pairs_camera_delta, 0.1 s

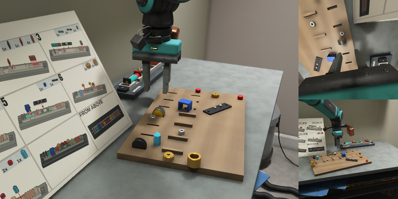R 18 -31 767, -1 91 41, -95 -13 27, 38. Camera 358, 1 -92 -40

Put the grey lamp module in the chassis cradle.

position x=+6 y=+34 z=-23 rotation rx=-0.5 ry=-0.4 rz=-0.2
